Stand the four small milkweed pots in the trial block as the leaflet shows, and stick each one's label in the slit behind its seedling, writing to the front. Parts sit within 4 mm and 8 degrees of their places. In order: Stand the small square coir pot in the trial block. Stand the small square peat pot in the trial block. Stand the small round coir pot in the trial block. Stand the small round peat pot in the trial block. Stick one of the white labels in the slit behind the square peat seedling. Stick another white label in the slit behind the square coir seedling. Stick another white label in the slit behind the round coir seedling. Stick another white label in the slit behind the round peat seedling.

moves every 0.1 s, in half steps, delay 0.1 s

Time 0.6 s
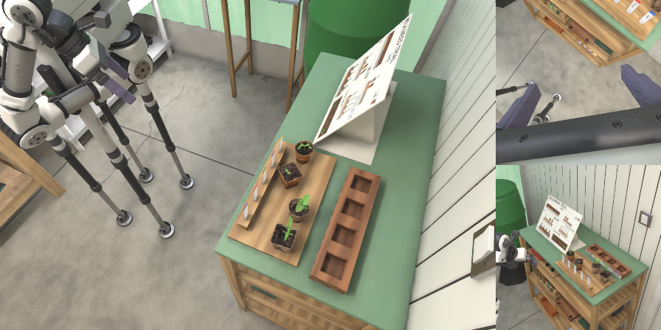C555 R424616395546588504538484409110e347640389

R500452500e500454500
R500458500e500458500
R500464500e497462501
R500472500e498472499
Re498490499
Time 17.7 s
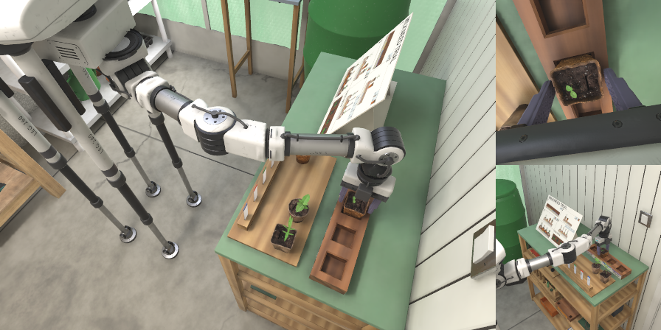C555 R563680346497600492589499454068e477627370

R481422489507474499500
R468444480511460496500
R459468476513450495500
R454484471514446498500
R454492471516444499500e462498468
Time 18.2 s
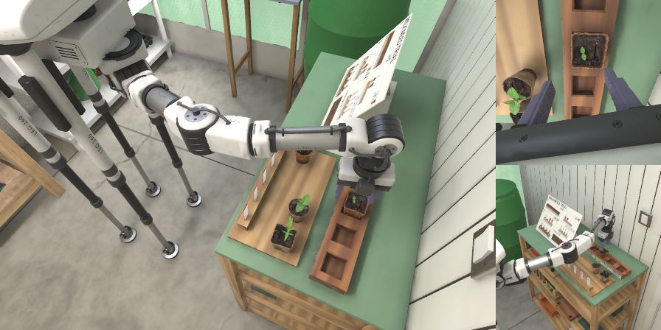C555 R554667341500600501599500489068e468622362

R453498473515444501500
R451498472514446502500
R451498472514446502500
R450498469515444505500
R449498468514444507500
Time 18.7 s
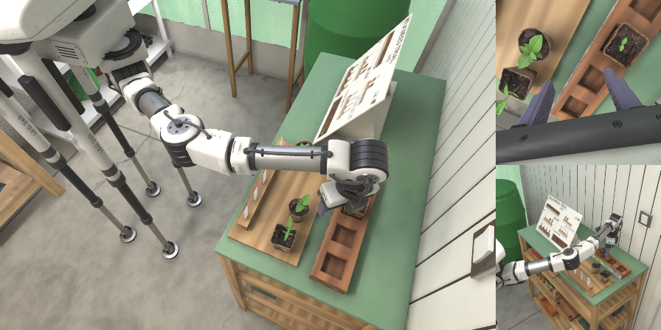C555 R542666334495599513592500539068e462623357

R450498471512444508500
R449498468512444508500
R449498468511444510500
R450498469508448511500e505494503
R454498471506452510500e502490501
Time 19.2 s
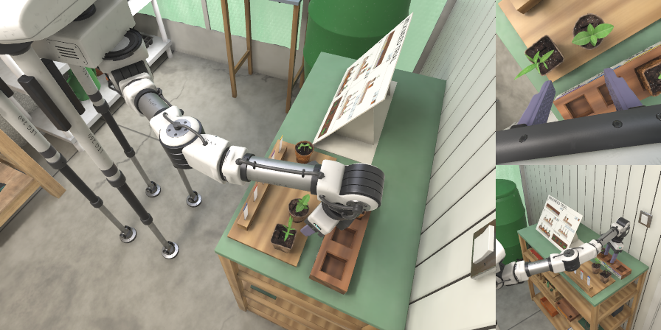C555 R528666326479596517563500578068e461624357

R459500474506456510500e501490503
R467508477505464509500e500492500
R478522485504476506500
R489532490501486503500
R495524496499492502500
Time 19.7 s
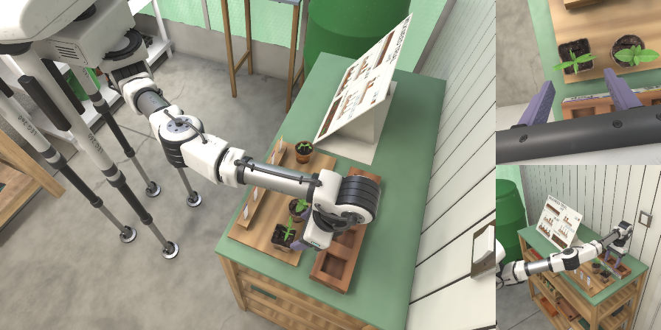C555 R521669321469594513539500592068e461624356

hold
hold
R500500500
R500504500
R496520505
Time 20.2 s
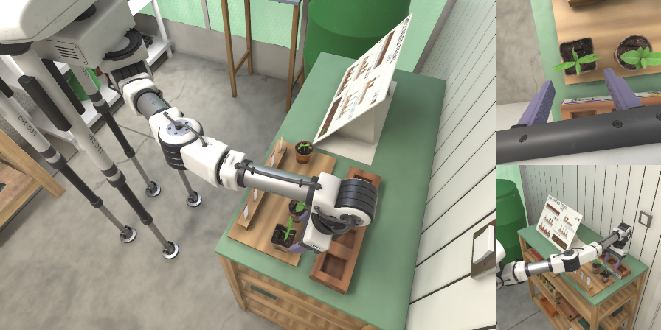C555 R521671321468594512537500593068e460624356

R489538508
R485552508
R483554507
R486546506e477516484
R488532506
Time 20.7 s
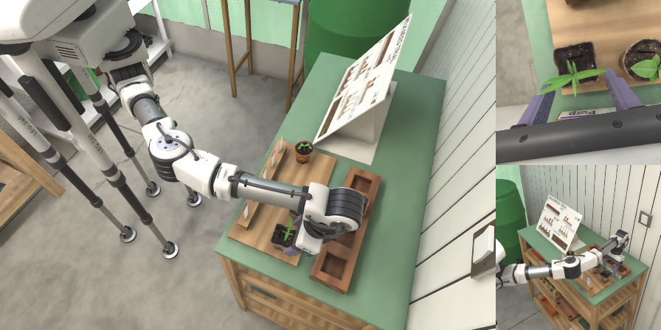C555 R517683322468594512537500593068e453629351

R494516504500502500500
R497506501
hold
hold
R500500500500500500480
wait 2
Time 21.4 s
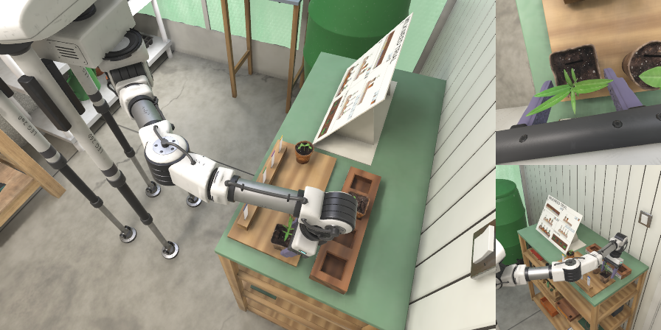C555 R516685323468594513538500592064e452630350

hold
hold
hold
R500488500
R500468500e500470504
R500440500e507450508
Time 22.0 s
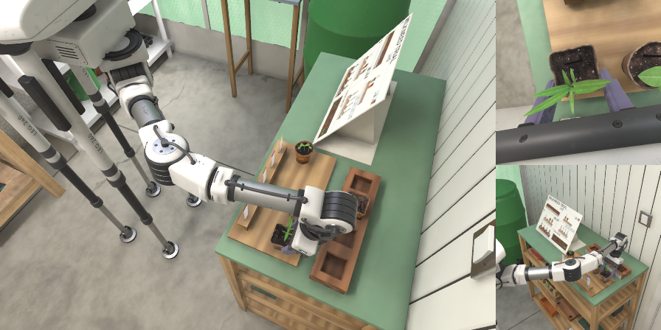C555 R516682323468594513538500592056e452628350

R500416500e508434515
R502400501502496501500e514436522
R505388503502490501500
R511394510500478500500e526448528
R519412516500464500500e527448535
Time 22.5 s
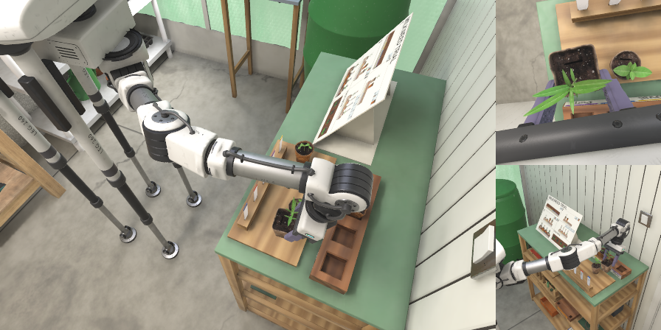C555 R518657324468594511531500595056e456613356

R525440521500452500500e526454535
R529466523500448500500e520468527
R527484522500448500500
R527494522500448500500
R529498523500446500500
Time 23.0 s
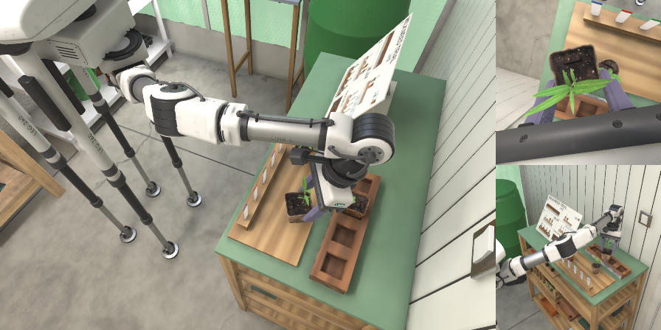C555 R525647330466594494481500598056e460605362

R531500524500446500500
R532500526500448500500
R531500524501448498500e499486506
R531500524501446498500
R531498524501448498500
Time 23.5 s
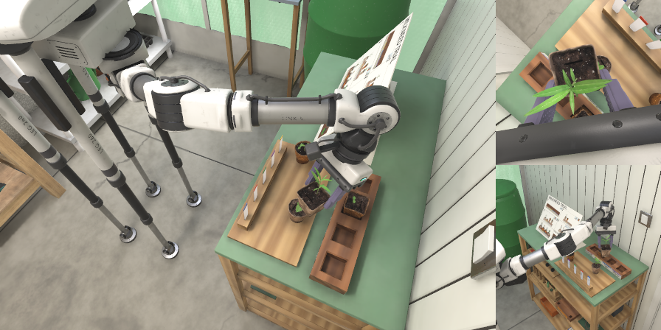C555 R533647336472594480441500581056e461602364

R533500525500448500500
R533500525500448500500
R532500526499448497500
R532498526501448498500
R532498526501446498500
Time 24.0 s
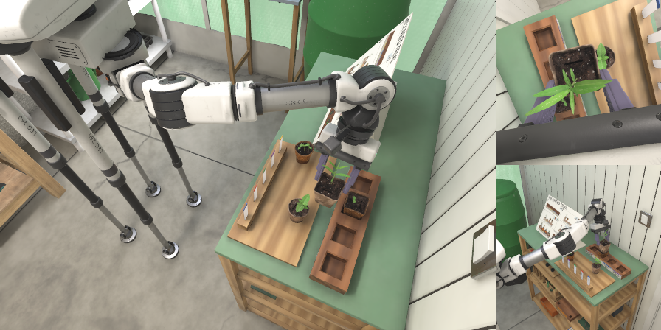C555 R541647342485594469410500544056e461602364

R533500527500446500500
R532500526500448500500e497496501
R533500527501448498500e497496501
R533500527501448498500e496498498
R533498527501446498500e498506495
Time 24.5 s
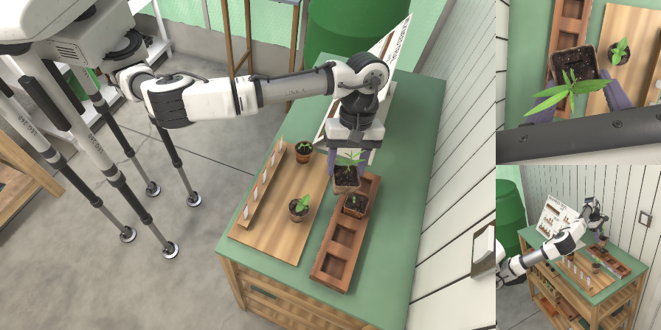C555 R550647349501594466400500497056e460602364

R533498529500446500500e503522490
R533500529500448500500
R533500529499448497500
R533498529499448497500
R533500529501448498500
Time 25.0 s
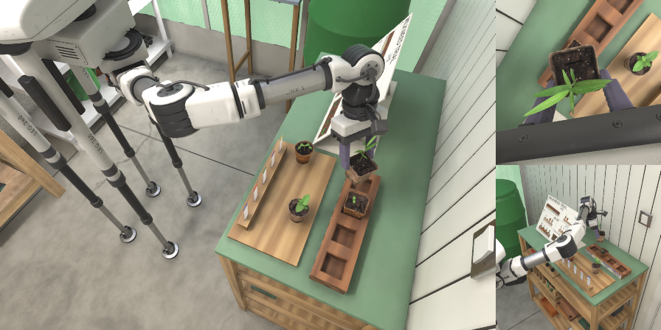C555 R559647357517594470413500451056e461606362

R534504532500446500500
R532514531500446500500e505516498
R531526533501448498500e506520496
R526550528501454498500e504532491
R523576522501462498500e506546487
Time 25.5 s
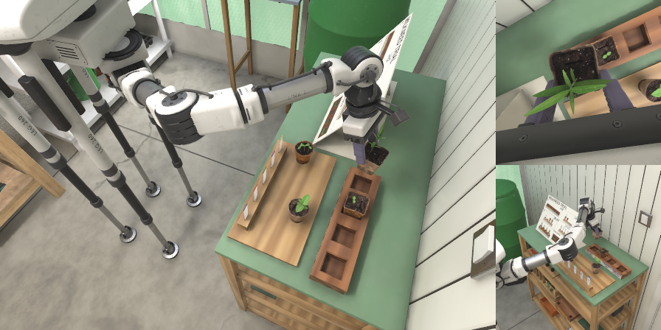C555 R567653365529594481444500417056e463612361

R515588514500476500500e500548487
R505584507500488500500e499540488
R501568503
R499552502
R500534500
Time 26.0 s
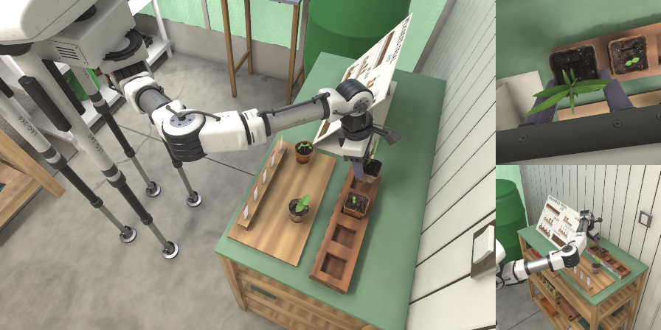C555 R569674366530594484454500411056e463622358

hold
hold
hold
hold
R500500500
R502504501
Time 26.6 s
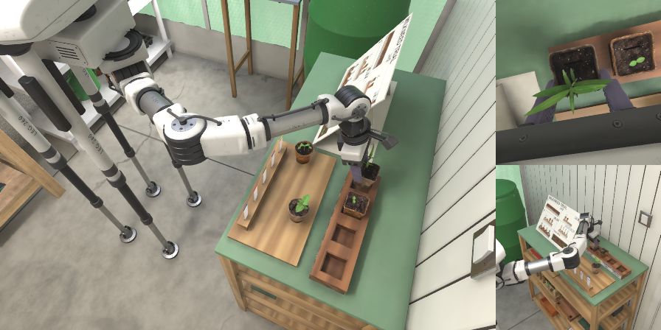C555 R569675366530594484454500411056e463623358

R504508500
R504512500
R503512499
R501510498
R500510500
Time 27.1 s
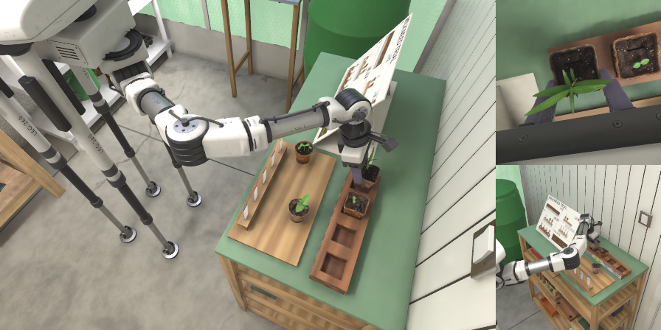C555 R570678366530594484454500411056e464625358

R500510500
R500510500
R500510500
R500512500
R500512500
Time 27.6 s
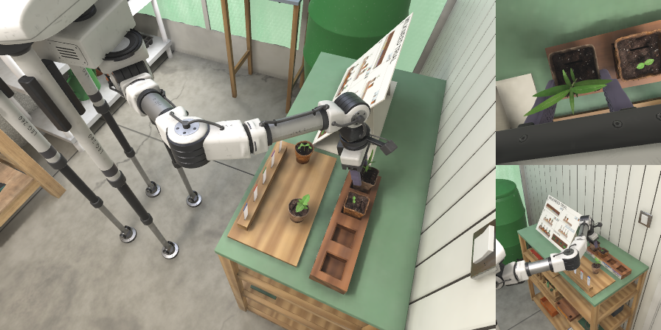C555 R570680366530594484454500411056e464626358

R500512500
R500510500
R500510500
R499510502
R499510502
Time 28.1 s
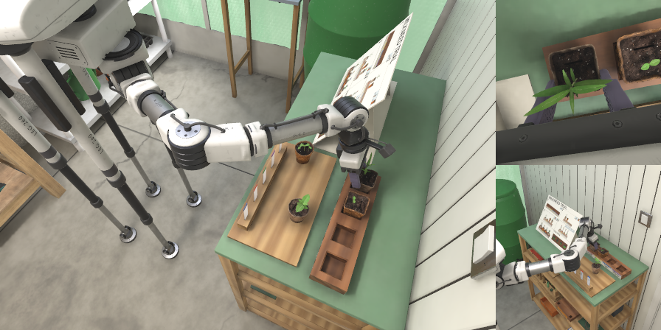C555 R570684366530594484454500411056e464628358

R500506500
hold
hold
R500500500500500500512
hold
hold
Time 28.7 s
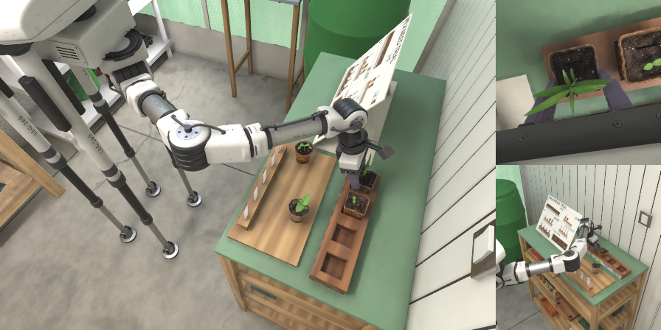C555 R570684366530594484454500411062e464628358

hold
hold
hold
R494470504e492476498
R486442506500498500500
R472424513499492497500
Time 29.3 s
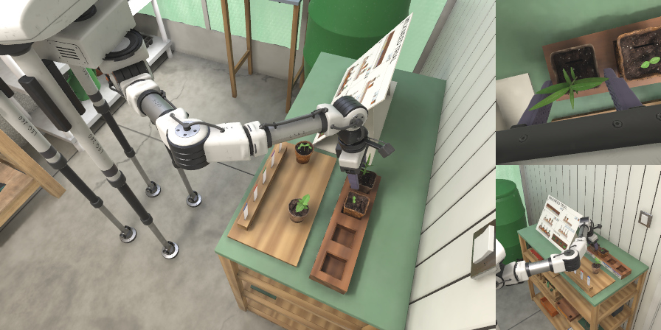C555 R569678367531594484455500411068e463624357

R457430524498484495500
R435444538496468489500e423470461
R418464549496456485500e405486452
R409482556495450482500e395502451
R410490557498450481500e397520457
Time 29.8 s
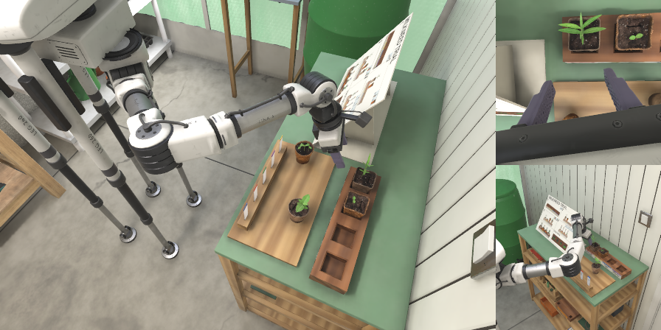C555 R549666379546589493487499401068e443619348

R416496555500452482500e404530465
R423500549502456483500e413532473
R433506543502462487500
R445512536503468490500
R464524525503478493500
